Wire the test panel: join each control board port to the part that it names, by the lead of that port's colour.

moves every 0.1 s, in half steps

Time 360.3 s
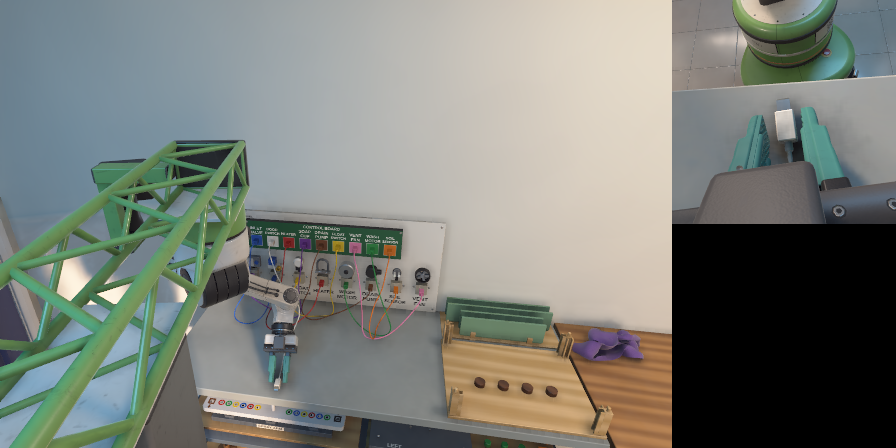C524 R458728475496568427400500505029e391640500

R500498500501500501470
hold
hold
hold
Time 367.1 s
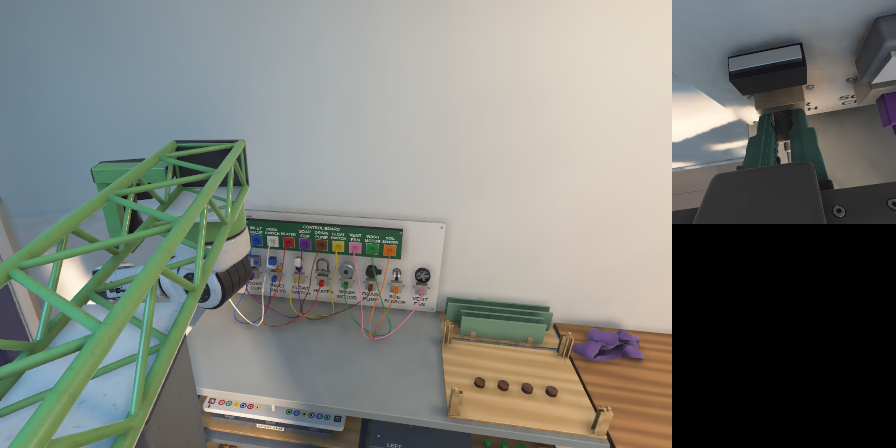C524 R398704587512571569599499483015e363639469

R503498520
R504498525
R504498528
R500500500503500500500
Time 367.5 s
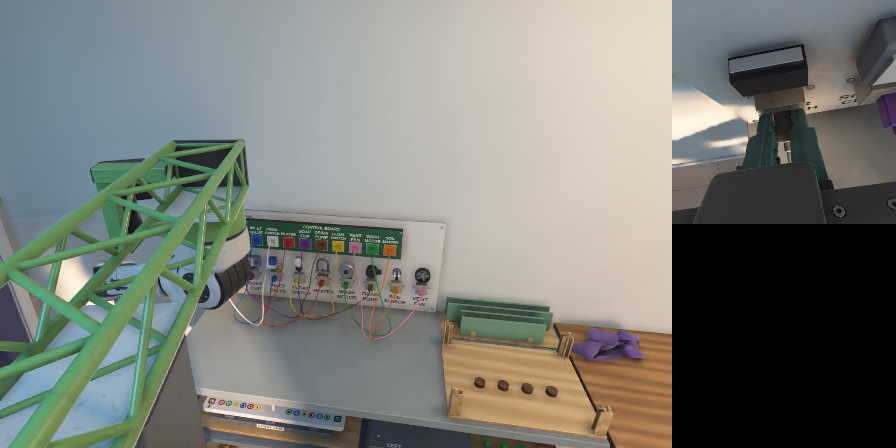C524 R398704587512572568599499483015e363637471

hold
R501500501
hold
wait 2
R501498501504500498500
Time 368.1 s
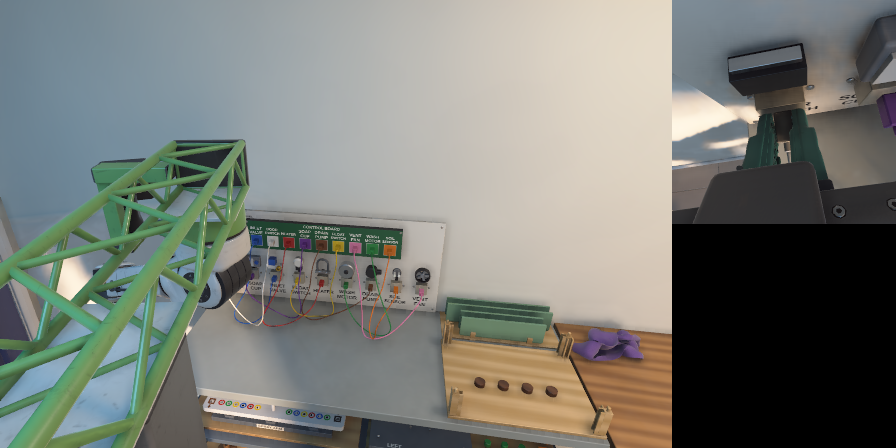C524 R398704587512571569599500483014e363638470

R500498497
R501498496503500500500
hold
hold
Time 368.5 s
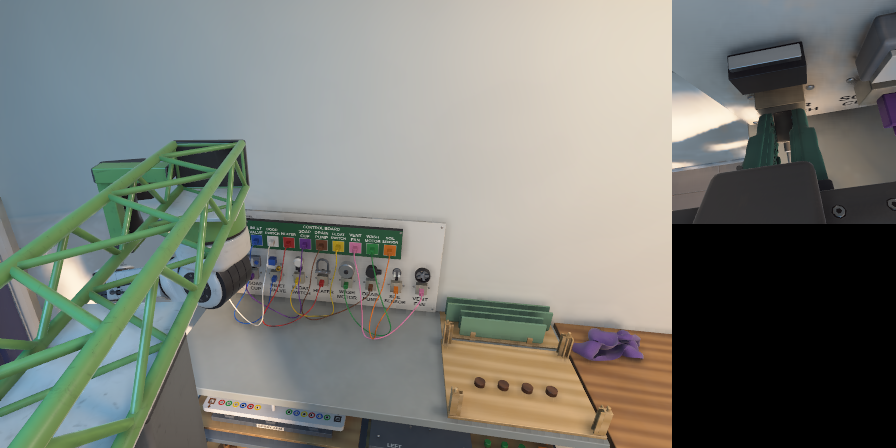C524 R398704587512570570599500484014e363640468

R500498500
hold
hold
hold
R499498499500500500515
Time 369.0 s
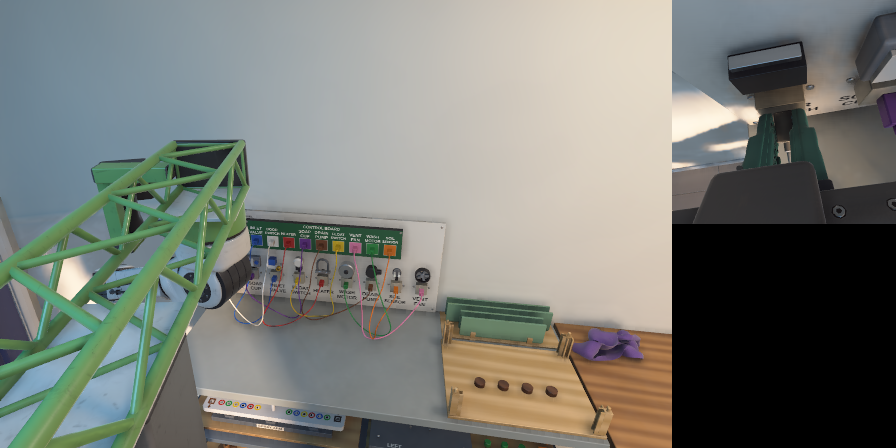C524 R398704587512570570599500483014e363640469

hold
hold
hold
hold
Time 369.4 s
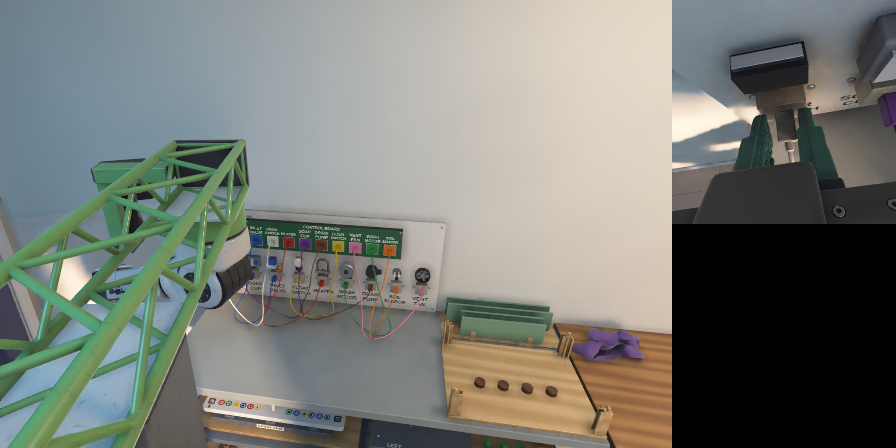C524 R397704587512570570599500483029e363639469

R501500499
hold
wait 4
R503500500
hold
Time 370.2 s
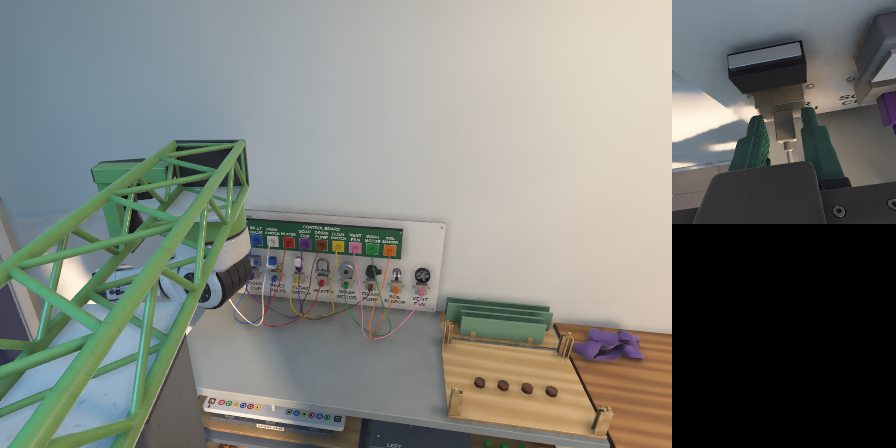C524 R398704587512570570599500483029e363640468

hold
hold
R497488480
R490474458501502501500
R485458428
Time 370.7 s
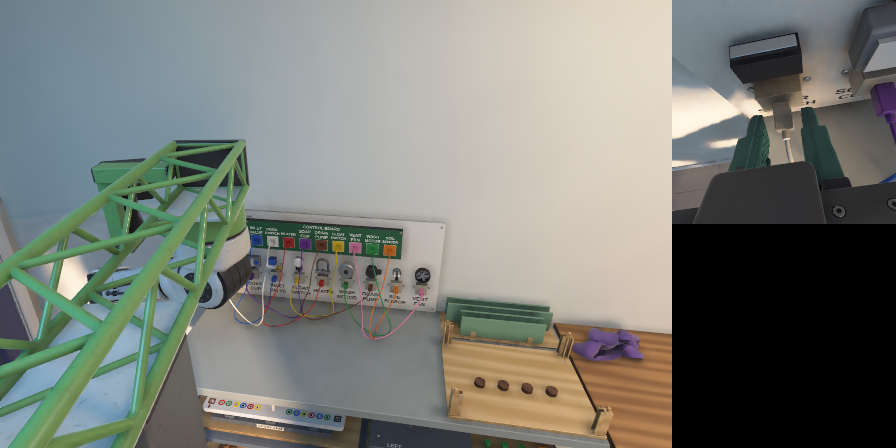C524 R398702584512570570599500483029e360639464

R485448408499500499500
R489444404493500490500
R495446412488500481500
R501460438488492461500
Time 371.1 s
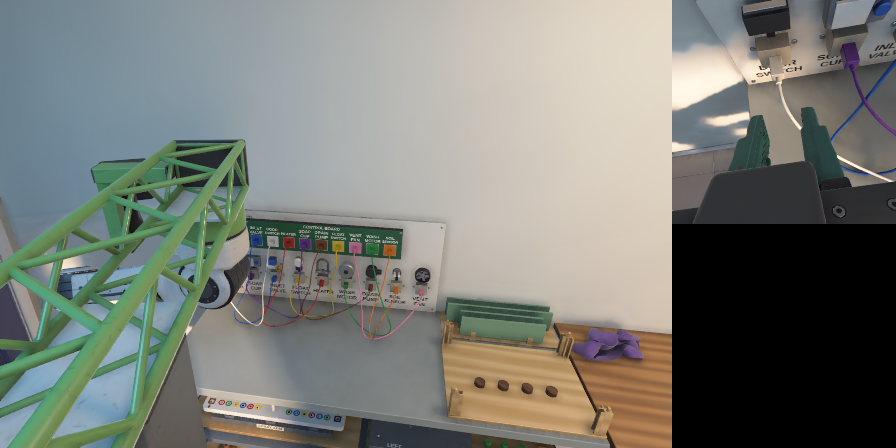C524 R395691566515571569598496483029e352628448

R502478463488482442500
R502488483491474434500
R501492490494468434500
R503494491495466432500
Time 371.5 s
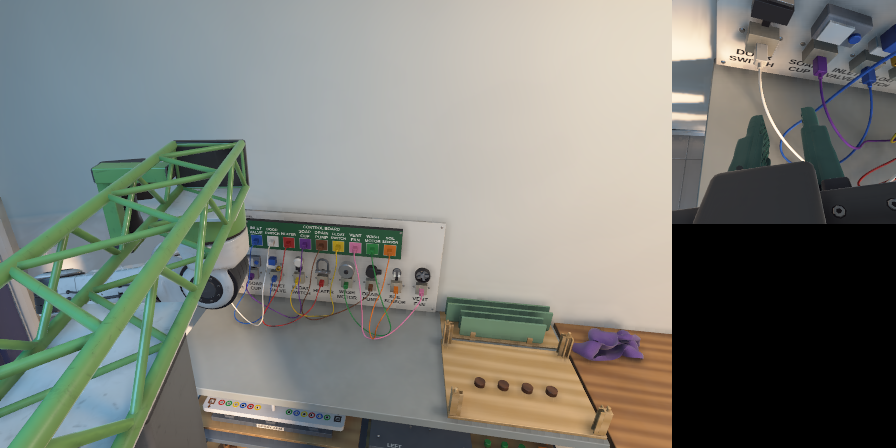C524 R395687559535564568587450502029e350628439

R503494491495468432500
R501492493494470434500
R501492490490472435500
R503492489484474438500e502510480
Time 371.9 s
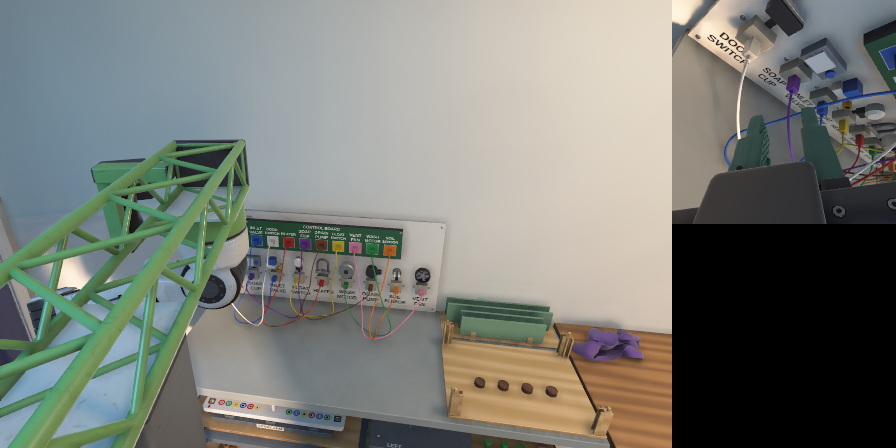C524 R395685557547547575550416521029e351634432

R504490487481478441500e504512482
R505490489480478440500e509528479
R505490489480478437500e515544473
R507492487478480436500e519550471
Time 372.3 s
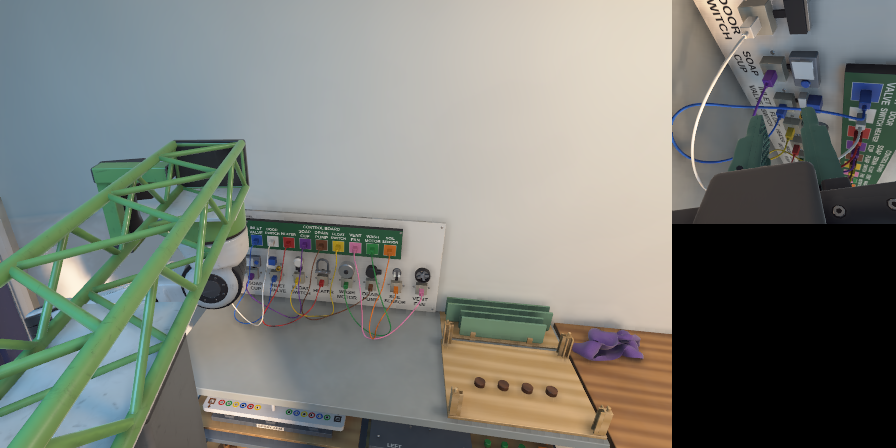C524 R396684555552536577505408539029e353639427

R507490487478480436500
R507488487477480434500
R507490487474480434500
R505492489473480433500
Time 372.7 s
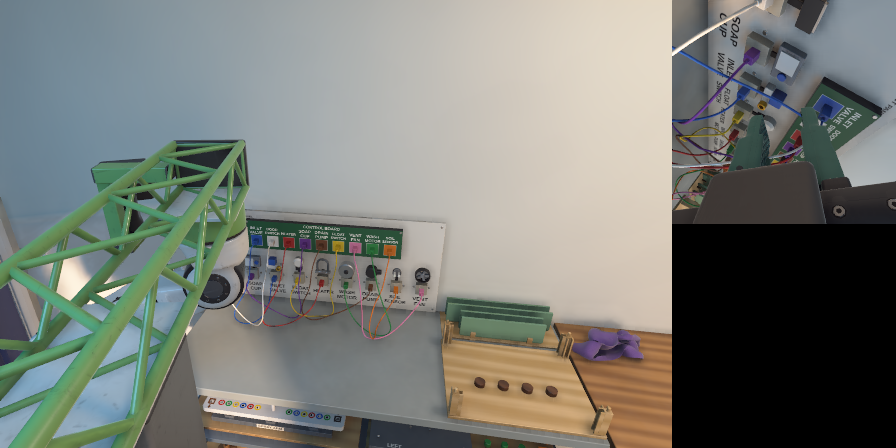C524 R397681552555523580456426551029e356647422

R508492488471478434500
R507492490473478436500
R507490490471478437500
R507492490467476439500
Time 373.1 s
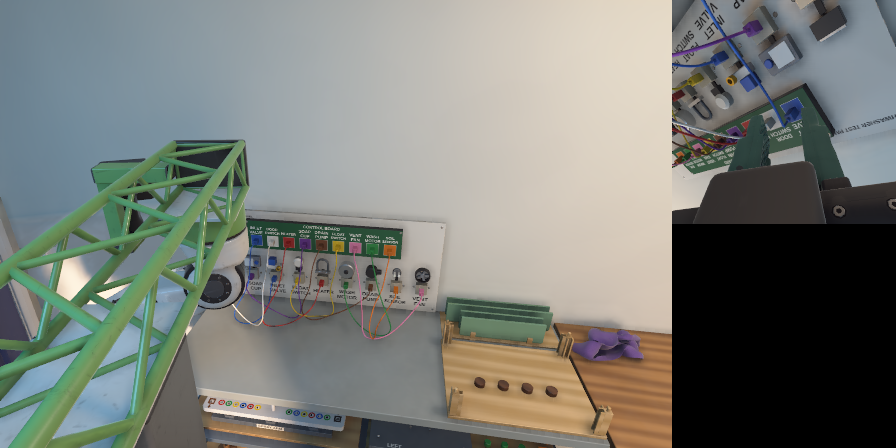C524 R398680550551516585424461553029e356646419

R507490490464476442500
R508492488464476442500
R510492490466476440500
R508492491470478439500
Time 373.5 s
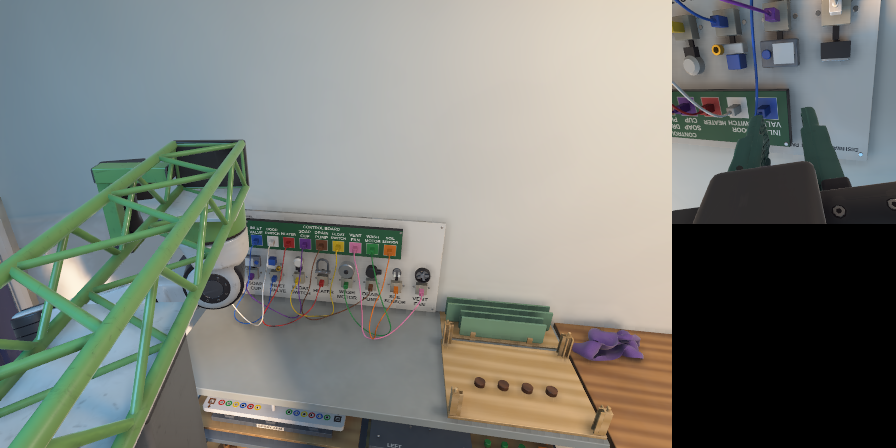C524 R400678547542518589409518539029e351633421

R508492491473480436500
R508492491473478436500
R508492491470476439500
R510492490469474440500
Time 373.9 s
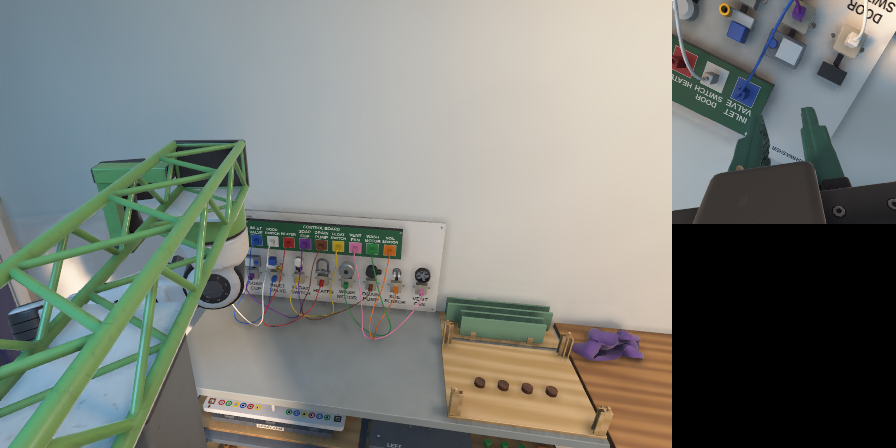C524 R402677546535519592424564515029e350631421

R510492490469472440500
R510492493467470442500
R510492493467470442500
R510494490469468443500
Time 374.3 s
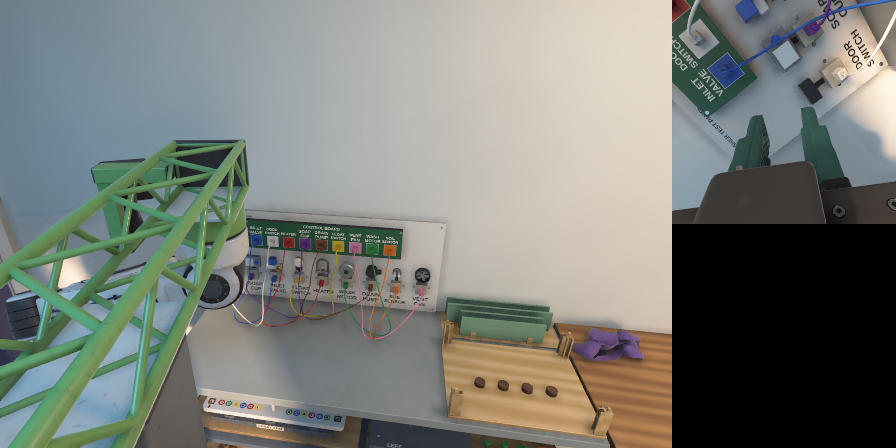C524 R404675544525528593459590484029e349626423

R510492490469468443500
R511492491469466443500
R511492491469466443500
R512492490472466443500e504520501
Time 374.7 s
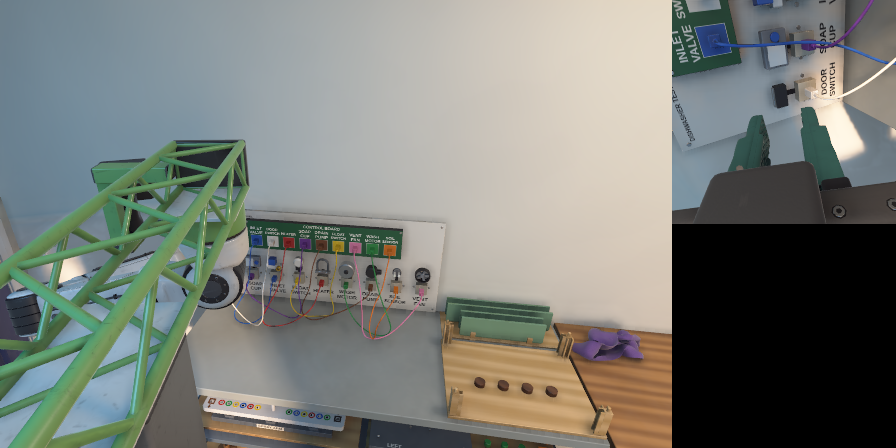C524 R406674542516541590506590458029e349625425

R511492491472464443500
R511492491473462441500
R512492490474462443500
R514492488474462443500
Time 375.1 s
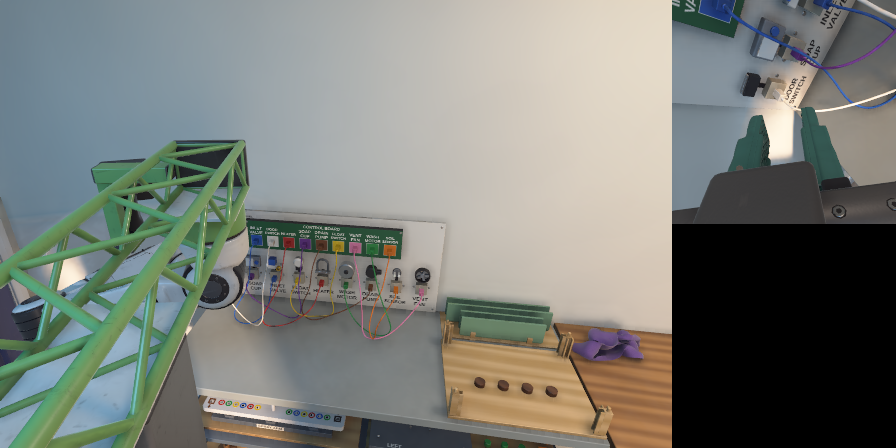C524 R408672540512552584554568450029e350633425

R515492490474462443500
R515492490474462443500
R515492490476462444500
R517490488480460443500
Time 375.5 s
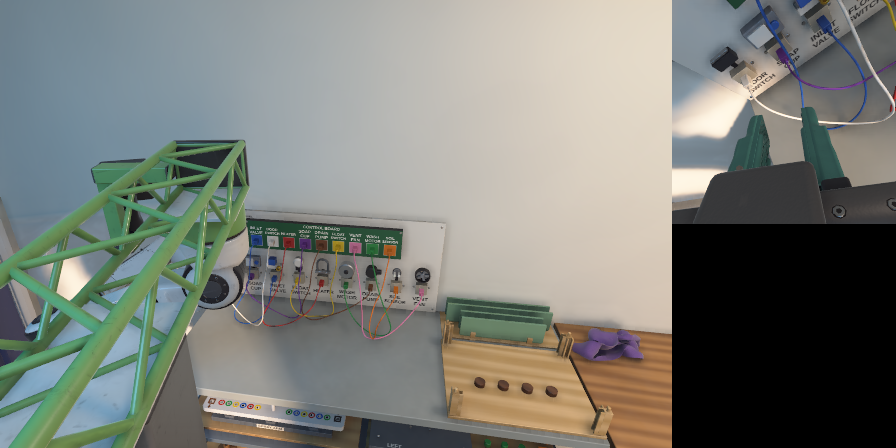C524 R411671537513561578585533459029e354643426

R518490487484460441500e528556496
R519488485486460442500
R522488485482466447540
R528486482472484465540
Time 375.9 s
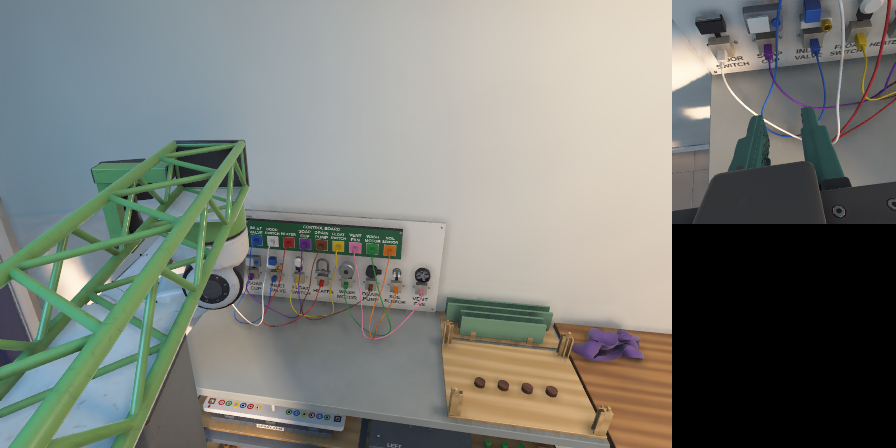C524 R416668534519565573598485488029e360654426

R531484479469504490540
R528484477485512519540
R523486478507514537540
R518488481516508532540
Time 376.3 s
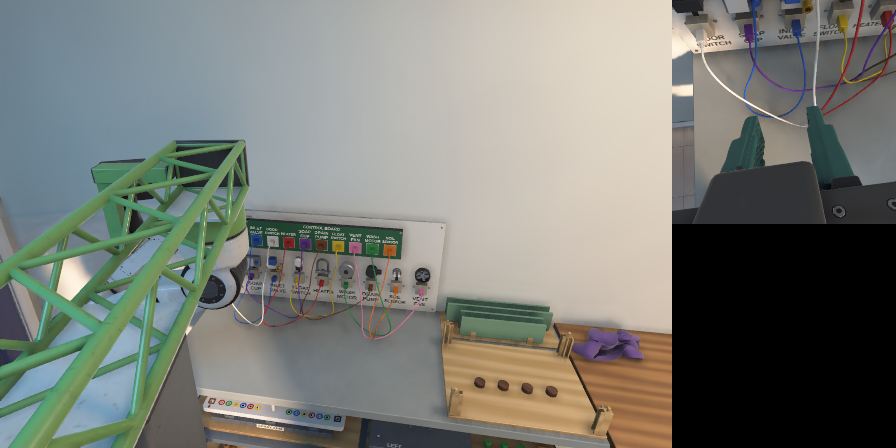C524 R421665530517574565598491484043e356646435

R512490484513502518540
R507492490507500507540
R501496496503500503533
hold
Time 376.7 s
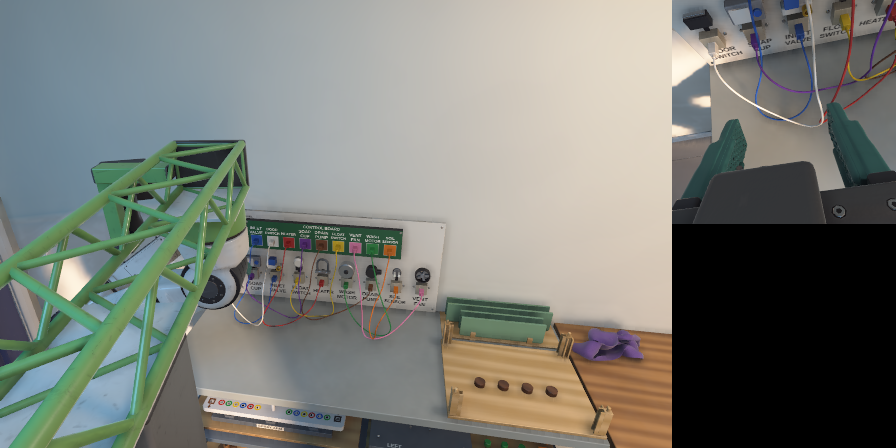C524 R423663527512571570599500483075e356646435

hold
hold
hold
hold
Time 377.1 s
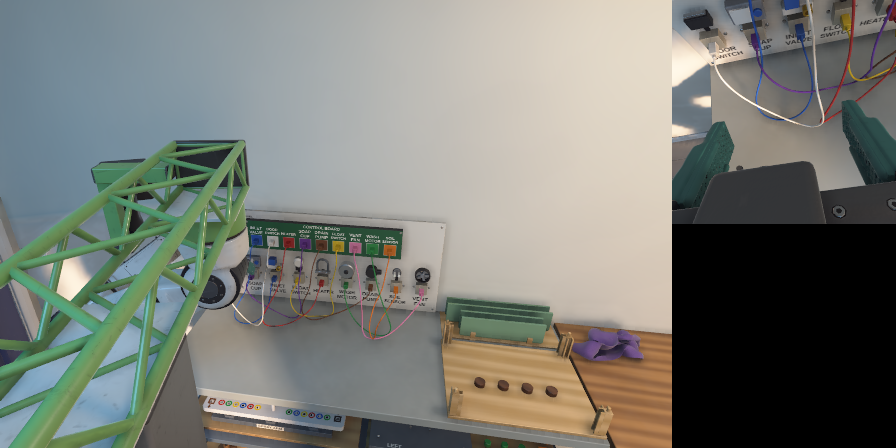C524 R423663527512571570599501483094e356646435

hold
hold
hold
hold
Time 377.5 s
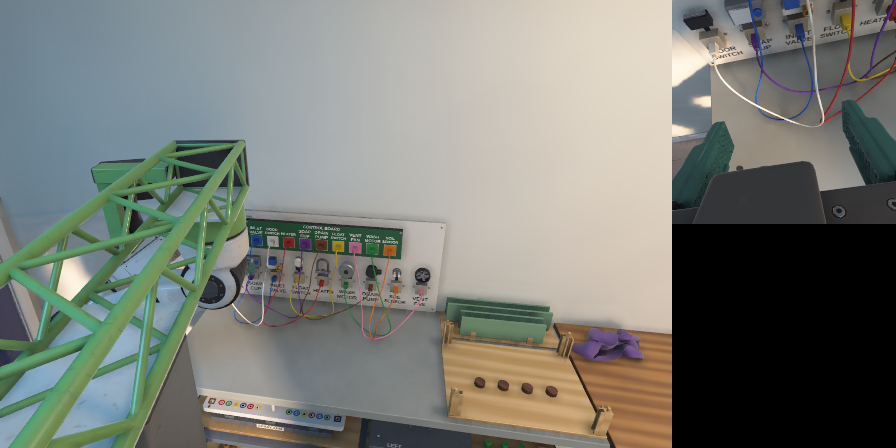C524 R423663527512571570599500483094e356646435

hold
hold
hold
hold
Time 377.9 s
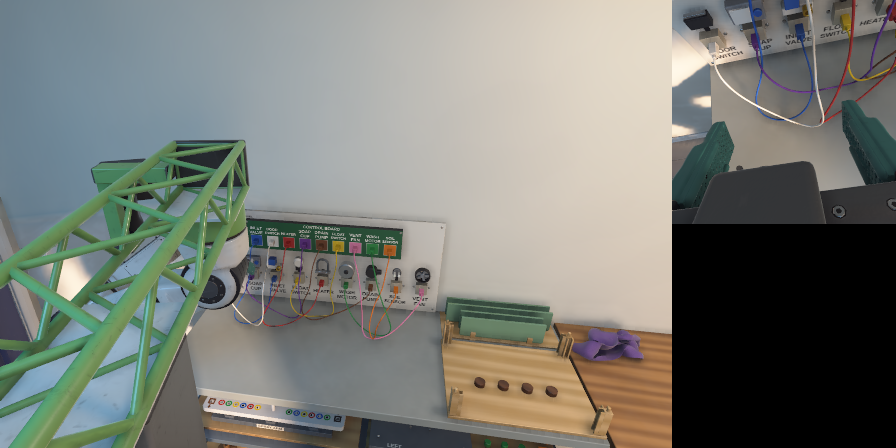C524 R423663527512571570599500483094e356646435

done
